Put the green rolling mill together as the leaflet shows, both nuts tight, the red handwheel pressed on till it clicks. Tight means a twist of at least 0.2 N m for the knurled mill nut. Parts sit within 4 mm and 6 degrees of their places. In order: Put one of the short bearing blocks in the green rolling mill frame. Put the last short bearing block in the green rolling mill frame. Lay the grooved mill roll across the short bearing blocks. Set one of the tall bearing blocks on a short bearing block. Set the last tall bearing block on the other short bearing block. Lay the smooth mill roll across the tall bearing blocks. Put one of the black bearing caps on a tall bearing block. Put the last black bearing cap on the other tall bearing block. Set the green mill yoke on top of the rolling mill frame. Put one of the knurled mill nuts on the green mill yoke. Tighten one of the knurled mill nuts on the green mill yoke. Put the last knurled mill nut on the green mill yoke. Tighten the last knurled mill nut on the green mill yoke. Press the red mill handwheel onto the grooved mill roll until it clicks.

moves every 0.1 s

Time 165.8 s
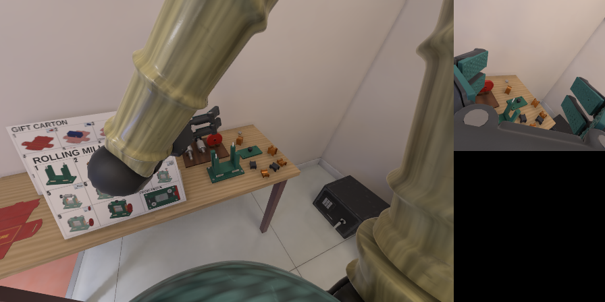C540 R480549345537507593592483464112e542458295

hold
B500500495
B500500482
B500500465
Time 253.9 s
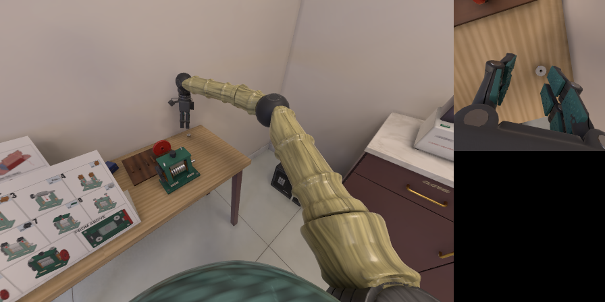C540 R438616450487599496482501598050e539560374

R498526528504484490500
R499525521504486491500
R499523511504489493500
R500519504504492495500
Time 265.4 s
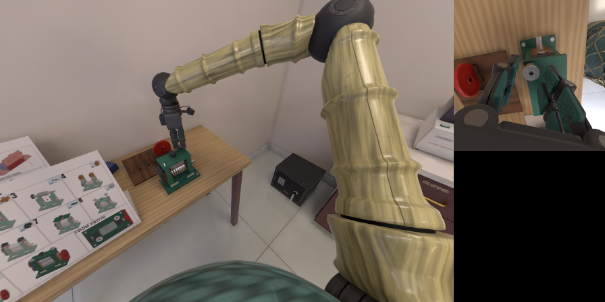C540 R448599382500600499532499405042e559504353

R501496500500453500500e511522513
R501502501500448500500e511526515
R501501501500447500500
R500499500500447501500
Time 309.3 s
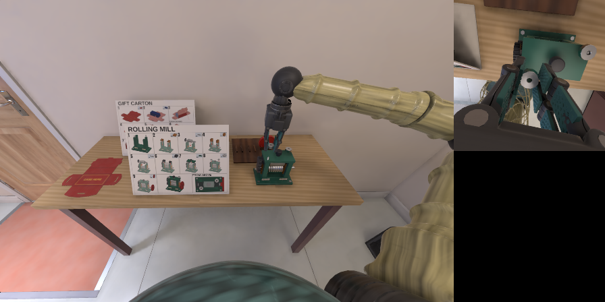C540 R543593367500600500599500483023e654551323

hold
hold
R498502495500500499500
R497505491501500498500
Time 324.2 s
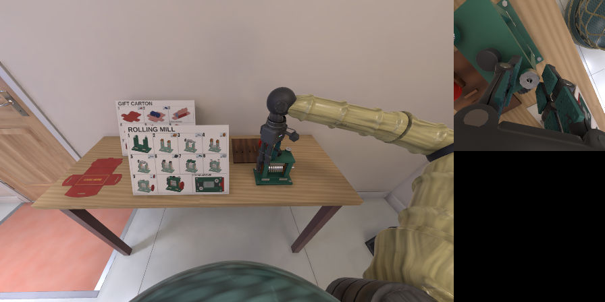C540 R542606364501600500425501434024e654566326

hold
R499500499500501499500
R499500499500516500500
R499500499500536500500
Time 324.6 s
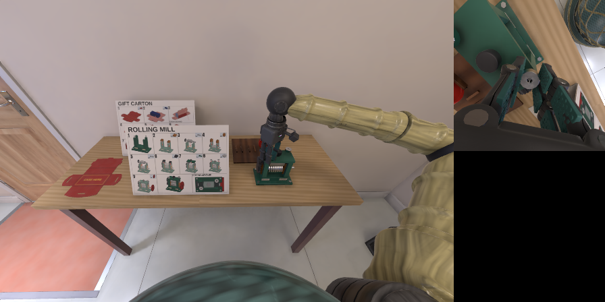C540 R542606364501600500419501441023e654565326

R499500499501549500500e500500500
R499500499501552500500
R499500499500552500500
R499500499500552500500
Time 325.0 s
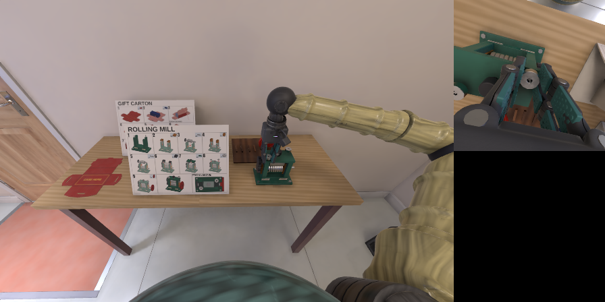C540 R543606364502600500401502512023e654564326

R498500499501553500500
R498500499501553500500e501500500
R498500499501553501500
R498500500501553501500
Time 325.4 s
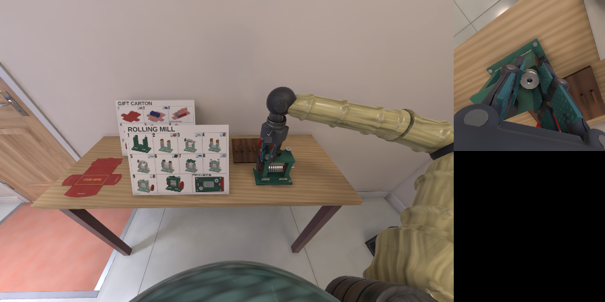C540 R543606364502600500438501579023e654563325

R498500500501552501500
R498500500501552501500e500498499
R498500500501553501500
R498500500501553500500
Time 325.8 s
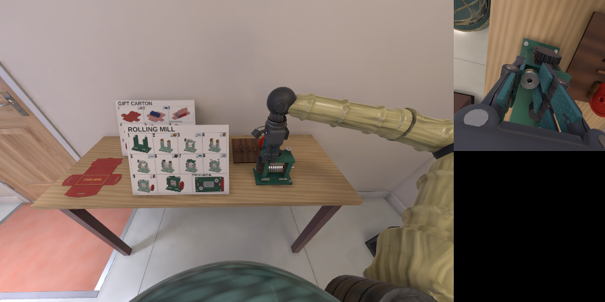C540 R543606364501600500511500599023e654561325

R498500501501553500500e499499501
R498501501501553500500
R498501501501553500500
R498501501501552500500
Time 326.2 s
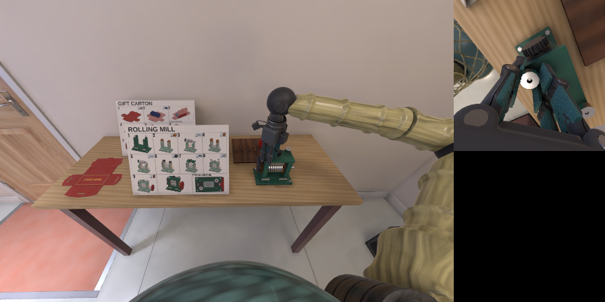C540 R543606364501600500578499562023e654560325

R498501501501553500500e498498501
R498501501501553500500
R498501501501552500500
R499501501501552499500e499498501
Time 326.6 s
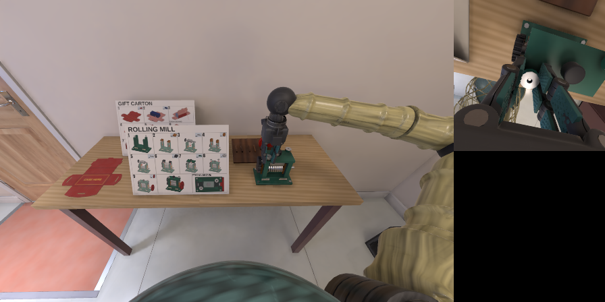C540 R543606364501600499599499489023e654559324

R499501501501553499500
R499501501501553500500
R499501501501553500500
R499501501501553499500e499497501
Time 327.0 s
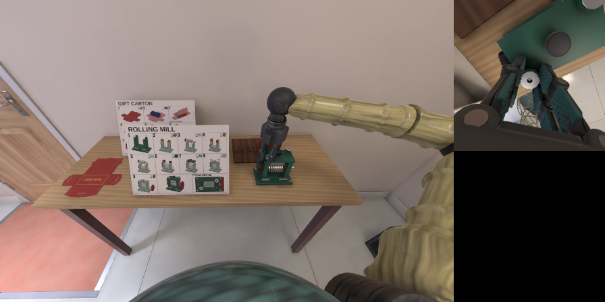C540 R542606364501600500563499422023e654557324

R499501501501553500500
R499501501501543500500
R499501501500522499500
hold
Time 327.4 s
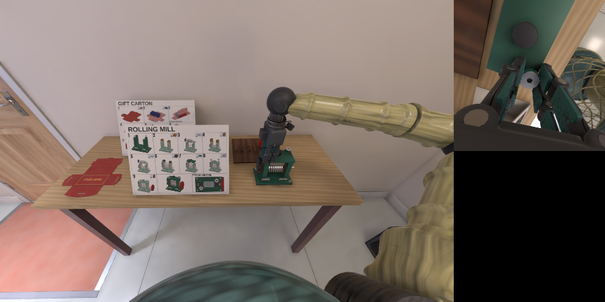C540 R542606364501600500510500401023e654556324

hold
R500501500500501499512
hold
hold
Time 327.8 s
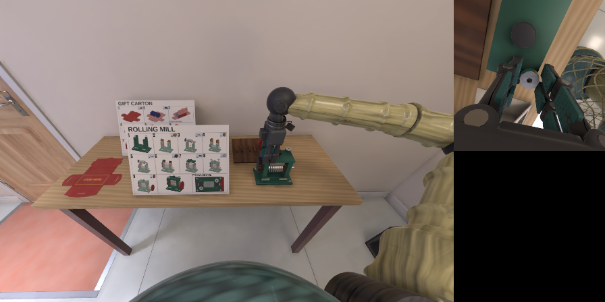C540 R542606364501600500509500400035e654556324

hold
R499499501500499500500
R499489500500492500500
R500479500500483500507e499496500
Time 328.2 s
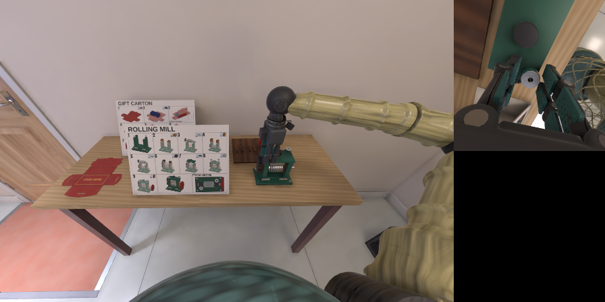C540 R542604364502600500513500401035e654555324

R500482499500469500500e499500501
R500493500500456500500e498504502
R500500501499449499500
R500500500499448499500
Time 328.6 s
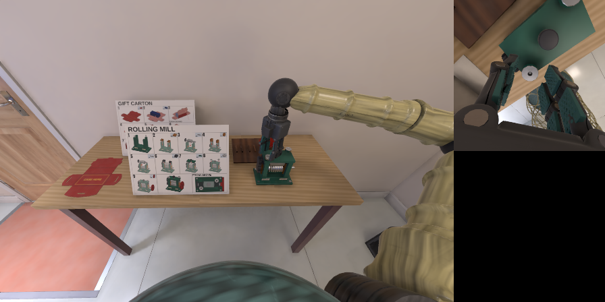C540 R542600364502600500567499425042e654556324

R499499499500449500500
R499500499500449500500e500505501
R500500500499448500500
R500500500499448500500
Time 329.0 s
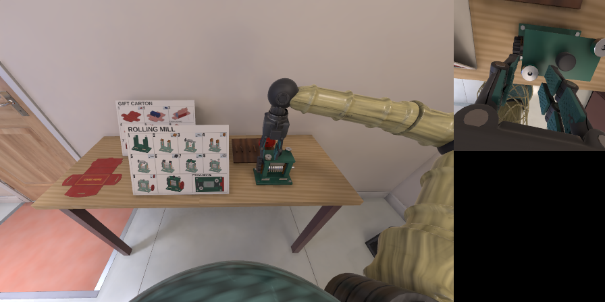C540 R542600364501600500600499493042e654557325

R499500500500449500500e500504501
R499500499500449499500
R500500500500448499500
R500499500499448500500e500505501
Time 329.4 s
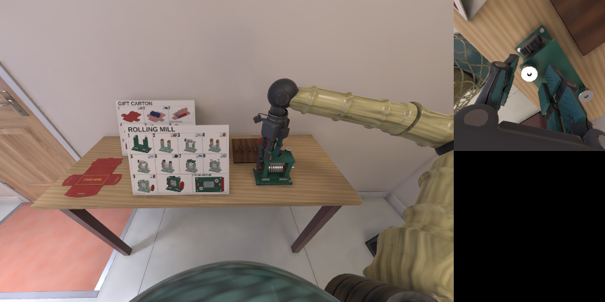C540 R542600364502600501576498565042e654559325

R499499500499449500500
R499500500499449500500
R499500500500448500500
R500500499500448500500e500506501
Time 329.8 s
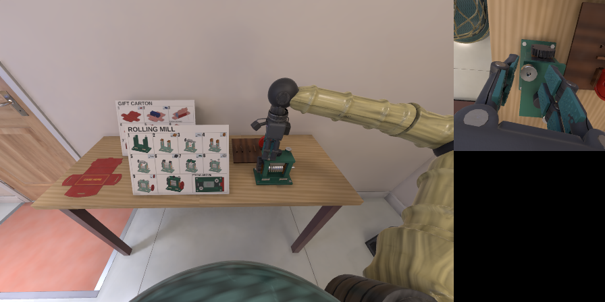C540 R542600364501600500509500600042e654560325

R500500499500449499500
R500500500499449499500
R499499500499448500500
R499499500499448500500e499505502
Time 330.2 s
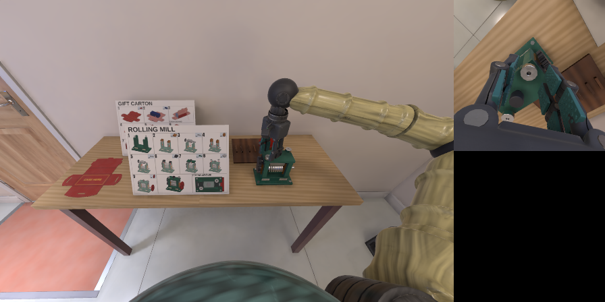C540 R542600364501600500436501577042e654562326

R500500500500449500500
R499501500500449500500
R499499499500448500500
R499499499500448499500e500506502
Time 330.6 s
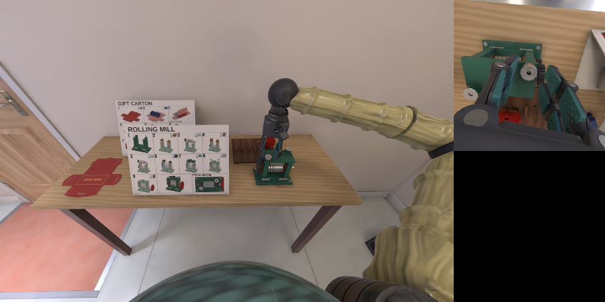C540 R542600364501600500401501510042e654563326

R500500500500449499500
R500502500499450499500
R500511500499460500500
R499521499500474500500
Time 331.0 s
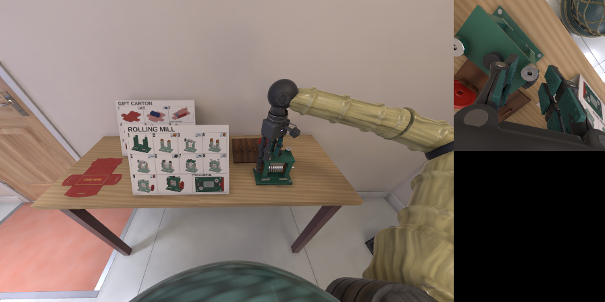C540 R542601364502600500414501448042e654565326

R499518500500487500500
hold
hold
R499501499500500500472
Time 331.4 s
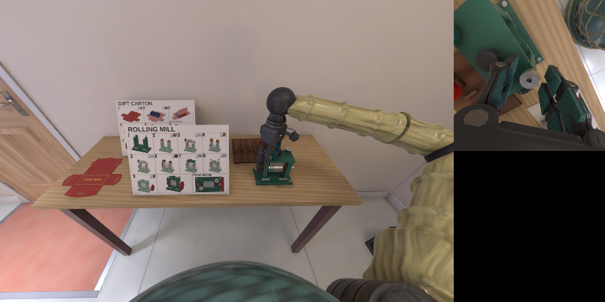C540 R542606364501600500425501434042e654567326

hold
hold
hold
R499501500500502500500
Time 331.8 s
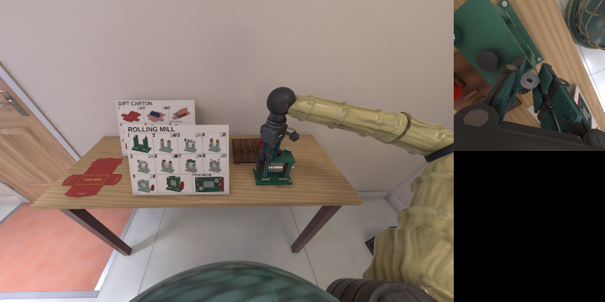C540 R542606364501600500425501434023e654567326

R499501500500520500500e499501501
R499501500500540500500
R499501500500550500500
R499501499501553500500e499498500
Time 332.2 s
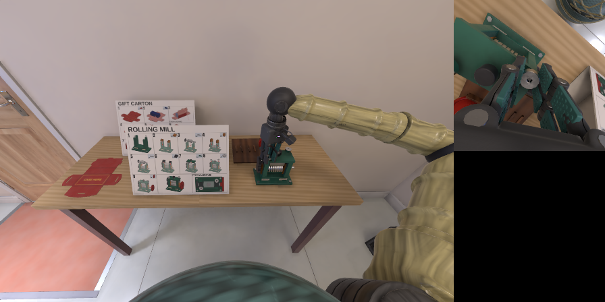C540 R543606364501600500403501477023e654566326

R499501499501553500500
R499501499501553500500
R498501500501553500500e499499501
R498501500500553500500
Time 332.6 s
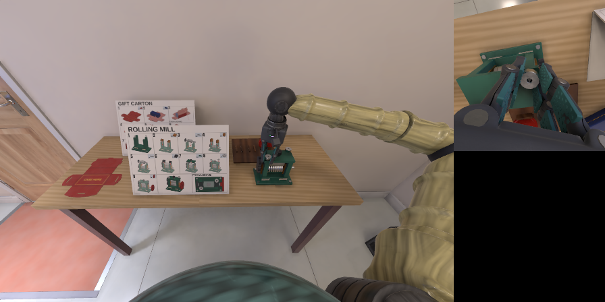C540 R543606364502600500415501552023e654565326

R498501500500553500500
R498502500501553500500e500499500
R498502500501553500500
R498502500501553500500
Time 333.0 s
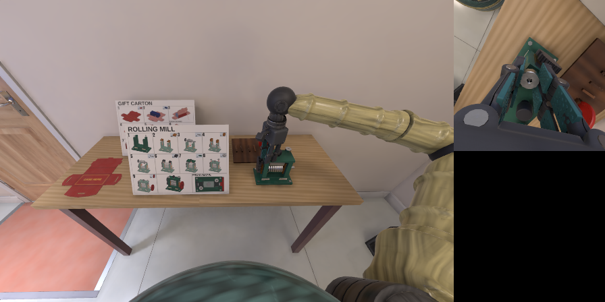C540 R543606364502600500467500594023e654564326

R498502500501553500500
R498502500501553500500e500498500
R498502500501553500500
R498502501501553500500e499499501
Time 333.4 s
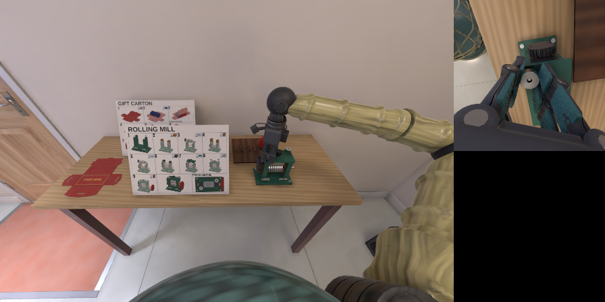C540 R543606364502600500552499585023e654562325

R498502501501552500500
R498502501501553500500
R498502501501553500500e500499500
R498502501502553500500
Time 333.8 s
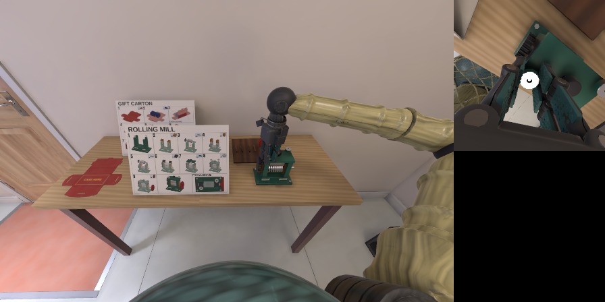C540 R543606364501600499597499524023e654562325

R498502501502553500500
R498502501501553500500e500499500
R499502501501553500500
R499502501500553500500
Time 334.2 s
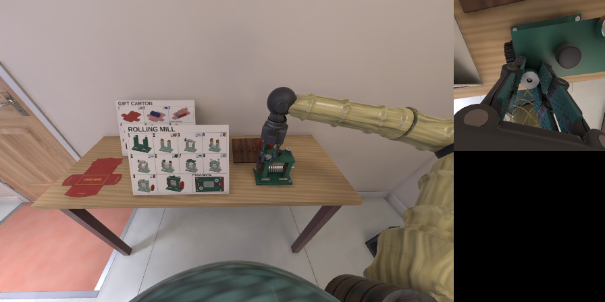C540 R543606364501600500586499449023e655561324

R499502501500553500500
R499502501501553500500e498498501
R499502501501553499500
R499502501500539500500
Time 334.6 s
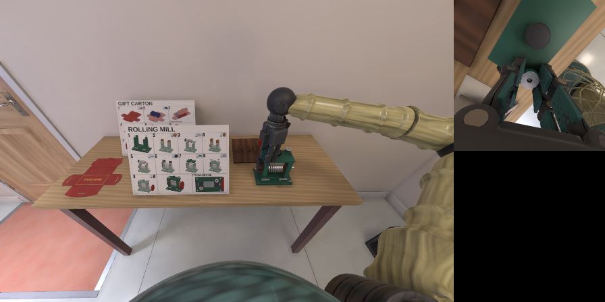C540 R542606364501600500525500403023e654559324

R499502501500518500500
hold
hold
R499502501500501500512
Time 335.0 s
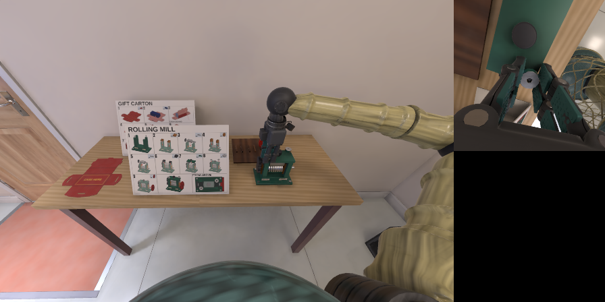C540 R542606364501600500510500400023e654559324

hold
hold
hold
R500499500500498500500
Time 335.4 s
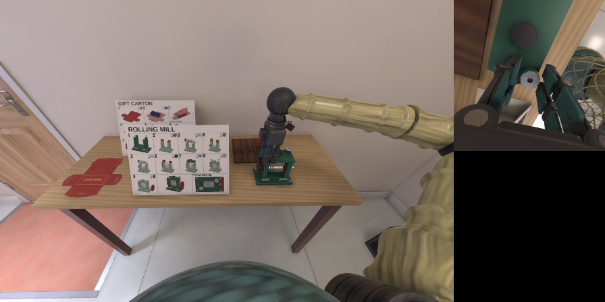C540 R542606364501600500509500400035e654559324

R500488500500491500500
R499479500500481499507
R499483499500466499500e499499502
R499494499499454500500e499505502
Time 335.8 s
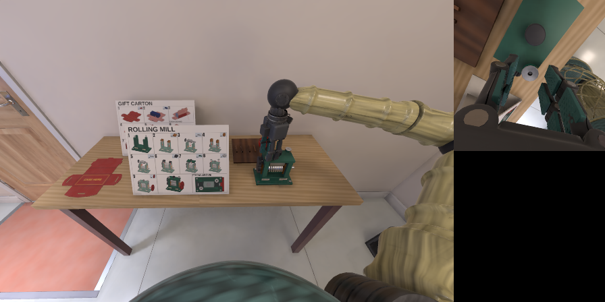C540 R542600364502600501538500407042e654557325

R500500500499450500500e500504501
R500500501500449500500
R499499500500448499500
R499500499500448499500e499504502
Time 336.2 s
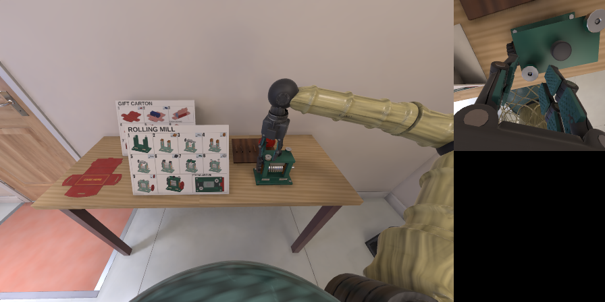C540 R542600364502600500591499460042e654558325

R500500500499449500500
R500500500499449500500
R500500500500448500500e500506501
R499500499500448500500
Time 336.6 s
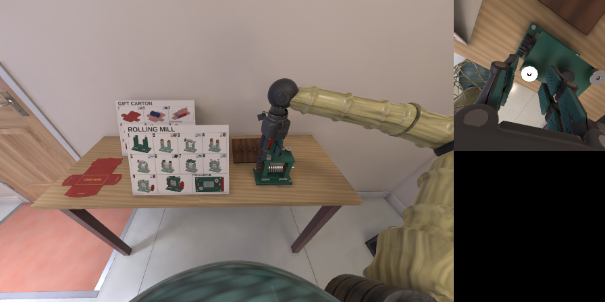C540 R542600364501600500594499535042e654560325

R500500500499449499500
R500500500499449499500
R499500500499448500500e500504501
R499500499500448500500
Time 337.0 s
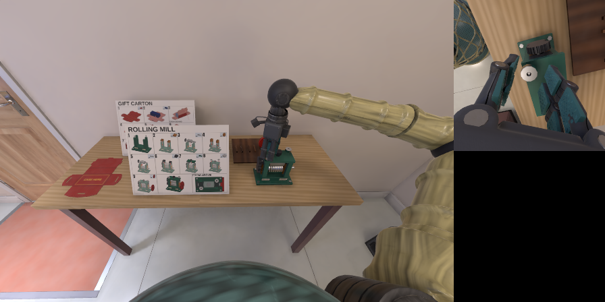C540 R542600364502600500542499591042e654561326

R500500500500449500500e500506501
R499499500499449500500
R499500500499448499500
R499500500500448500500
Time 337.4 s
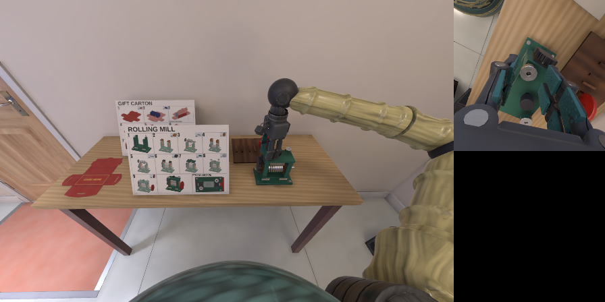C540 R542600364502600500467501594042e653563326

R500500499500448500500e499505501
R500499499500449500500
R499500500499449499500
R499500500499448499500e500504502
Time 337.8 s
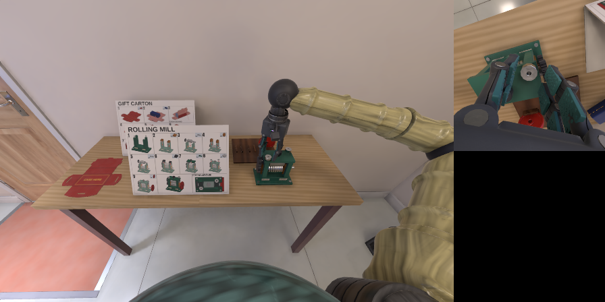C540 R542600364502600500410501544042e653564327

R499500500500448500500
R500500500500449500500
R500499499500449499500e500503501
R499502499499451499500
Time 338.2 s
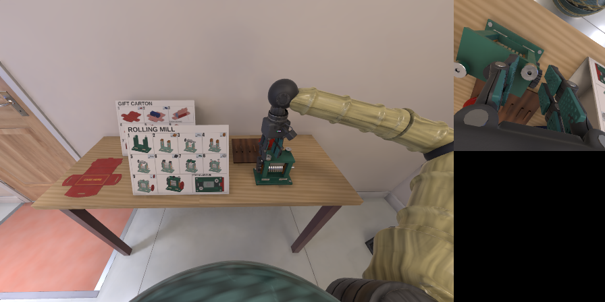C540 R542600364501600501405502469042e653566327

R499514500499463500500
R500522500500476500500
R500516500500489500500
R499504500500497500500
